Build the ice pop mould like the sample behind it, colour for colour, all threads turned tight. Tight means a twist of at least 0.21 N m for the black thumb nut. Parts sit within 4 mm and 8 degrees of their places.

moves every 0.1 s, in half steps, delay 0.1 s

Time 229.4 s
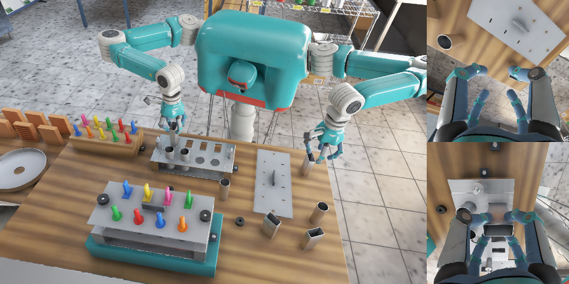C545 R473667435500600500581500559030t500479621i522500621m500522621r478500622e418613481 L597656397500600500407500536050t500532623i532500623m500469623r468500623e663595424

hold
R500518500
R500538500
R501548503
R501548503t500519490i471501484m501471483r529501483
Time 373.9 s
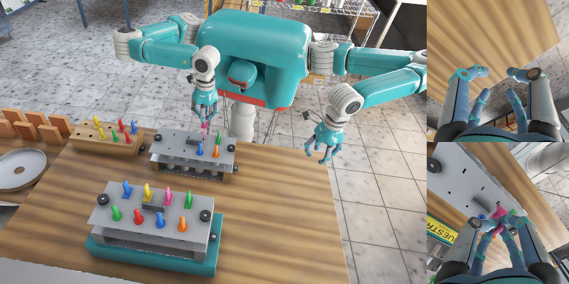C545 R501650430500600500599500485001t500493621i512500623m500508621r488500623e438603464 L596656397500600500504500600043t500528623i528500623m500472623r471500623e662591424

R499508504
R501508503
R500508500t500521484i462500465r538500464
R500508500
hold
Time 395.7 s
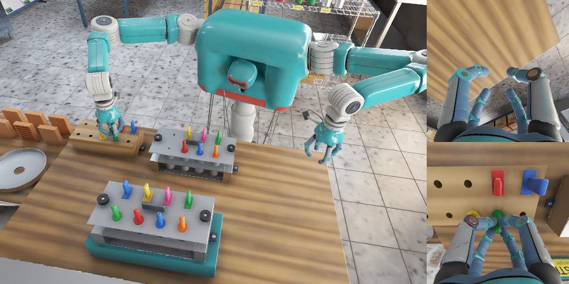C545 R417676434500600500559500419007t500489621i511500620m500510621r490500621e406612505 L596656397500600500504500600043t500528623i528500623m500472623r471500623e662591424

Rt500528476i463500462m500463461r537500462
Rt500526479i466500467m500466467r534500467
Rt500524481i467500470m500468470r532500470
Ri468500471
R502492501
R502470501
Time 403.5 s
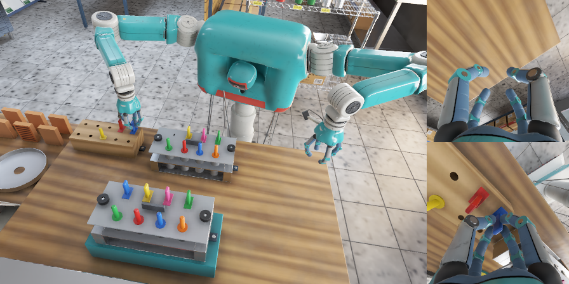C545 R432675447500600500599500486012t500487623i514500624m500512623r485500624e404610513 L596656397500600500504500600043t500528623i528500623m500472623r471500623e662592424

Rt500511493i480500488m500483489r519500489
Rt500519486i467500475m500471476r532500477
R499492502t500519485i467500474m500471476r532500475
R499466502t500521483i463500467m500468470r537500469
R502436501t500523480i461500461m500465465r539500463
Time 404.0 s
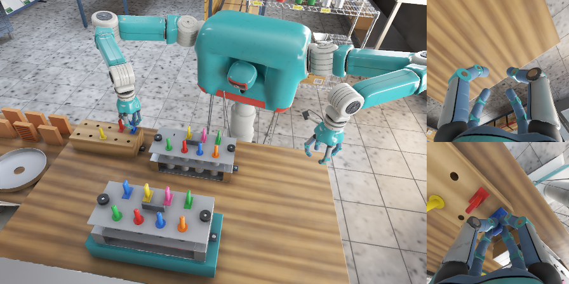C545 R432675447500600500599500486002t500492621i512500623m500508621r487500622e404610513 L596656397500600500504500600043t500528623i528500623m500472623r471500623e662592424

R506416499t500519486i465500470m500470474r534500472
R512408496t500517488i467500473m500472477r532500475
R544418489
R580434479m500472476r533500474e518474445
R602448471
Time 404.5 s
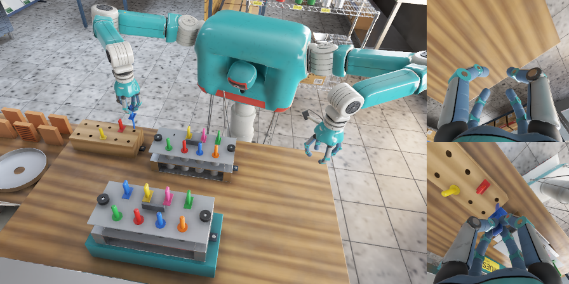C545 R436655446500600500599500485002t500492621i511500623m500508621r487500622e405603511 L596656397500600500504500600043t500528623i528500623m500472623r471500623e662592424

R612458468
R614476469
R608492470500502500500
R586512477
R559522485
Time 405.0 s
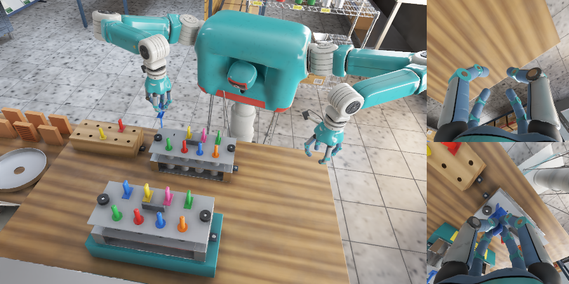C545 R465646437500600500599500485002t500492621i511500623m500508621r487500622e415600488 L596656397500600500504500600043t500528623i528500623m500472623r471500623e662592424

R531516494
hold
R502498501
hold
hold
R501502503498500499500t500516488m500472477
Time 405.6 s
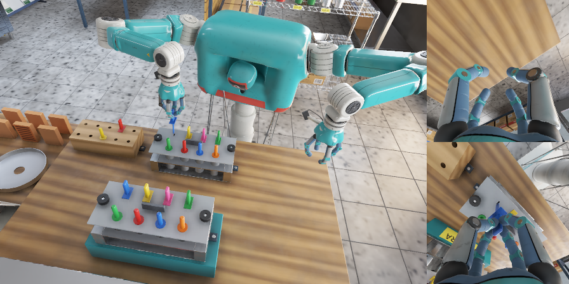C545 R473650435500600500599500485002t500492621i511500623m500508621r487500622e419602482 L596656397500600500504500600043t500528623i528500623m500472623r471500623e662592424

R499506504498500496500
R499508504
R499510504
R501508503
R500506500
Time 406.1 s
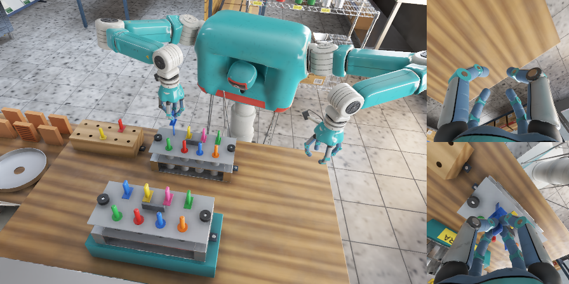C545 R473653435501600499599498485002t500492621i511500623m500507621r487500622e418603483 L596656397500600500504500600043t500528623i528500623m500472623r471500623e662592424

R500504500i466500472
hold
hold
hold
R501520503e500502500
R501544503e498516499
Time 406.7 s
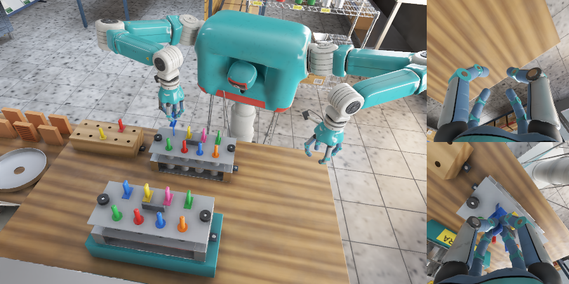C545 R473654435501600499599498485002t500492621i511500623m500507621r487500622e418604482 L596656397500600500504500600043t500528623i528500623m500472623r471500623e662592424

R499554502
R500554500t500513492i473500480m500478484r527500482
R502540501t500504498i490500495m500492496r510500495
R502520501t500499500i501500500m500501500r499500500
Rt500498500i502500500m500502500r498500500
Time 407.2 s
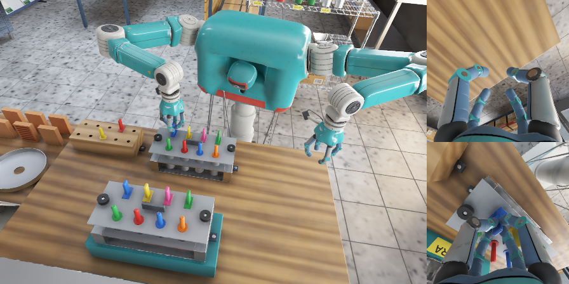C545 R473667435501600499599499485003t500492621i512500623m500508621r486500623e418610482 L596656397500600500504500600043t500528623i528500623m500472623r471500623e662592424

R501498503t500497500i502500500m500503500r497500500
Rt500496500i503500500m500504500r497500500
Rt500492501i507500500m500509501r494500500
Rt500493501i506500500m500509501r496500500
Rt500494501
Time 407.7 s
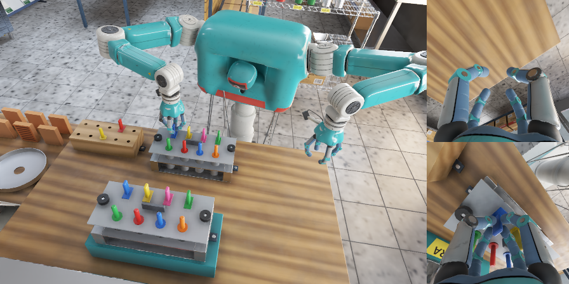C545 R473668435501600499599499485014t500486621i516500623m500513622r482500623e418611482 L596656397500600500504500600043t500528623i528500623m500472623r471500623e662592424

Rt500497501
Rt500498501
R500492500
R500470500m500501500
R498446503
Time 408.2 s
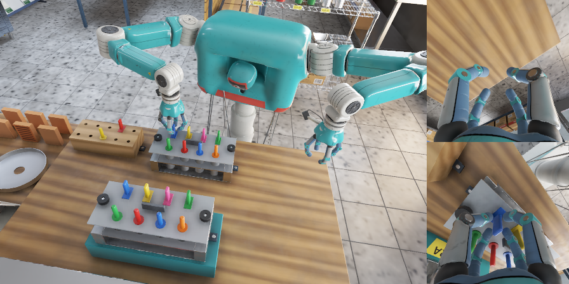C545 R473667435501600499599499485027t500480623i521500623m500520623r479500623e418610482 L596656397500600500504500600043t500528623i528500623m500472623r471500623e662592424

R489436509
R475442519
R446460536
R421476552502500501500
R408486560
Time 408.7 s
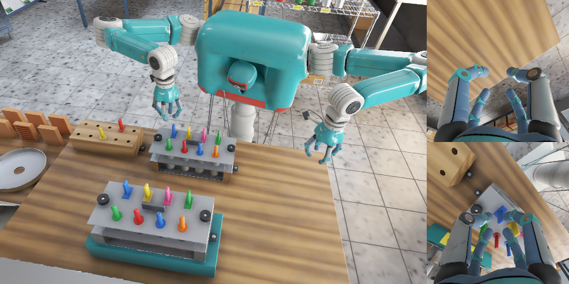C545 R467654439501600499599499485028t500480623i521500623m500521623r479500623e414604489 L596656397500600500504500600043t500528623i528500623m500472623r471500623e662592424

R404492563e460486611
R408496560e473482607
R416500556
R433510544
R454518529501500503500
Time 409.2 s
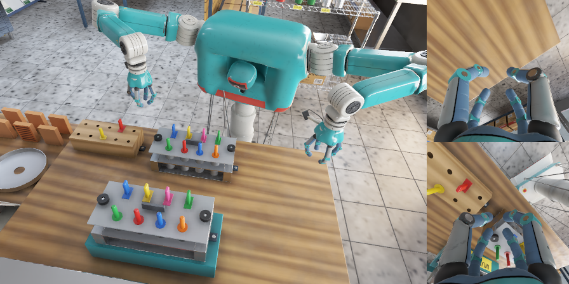C545 R442653455501600499599499485028t500480623i521500623m500521623r479500623e405600517 L596656397500600500504500600043t500528623i528500623m500472623r471500623e662592424

R477512516
hold
hold
R500498500
R500498500
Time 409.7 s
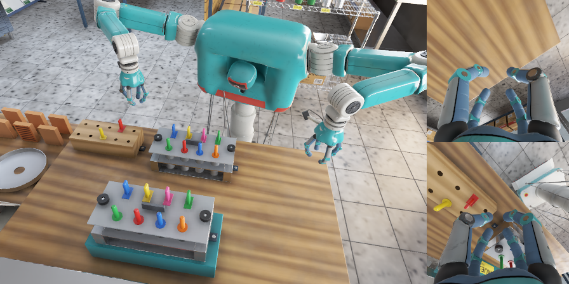C545 R436655459500600500599500485028t500480623i521500623m500521623r479500623e404600524 L596656397500600500504500600043t500528623i528500623m500472623r471500623e662592424

hold
hold
hold
hold
hold
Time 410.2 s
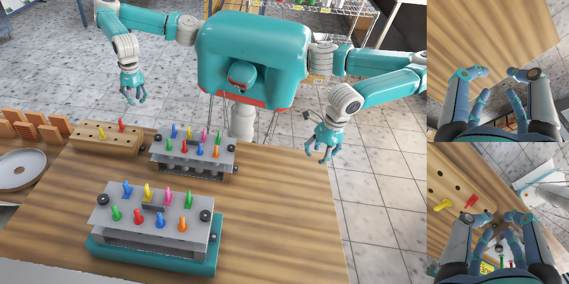C545 R436655459500600500599500485028t500480623i521500623m500521623r479500623e404600524 L596656397500600500504500600043t500528623i528500623m500472623r471500623e662592424

done
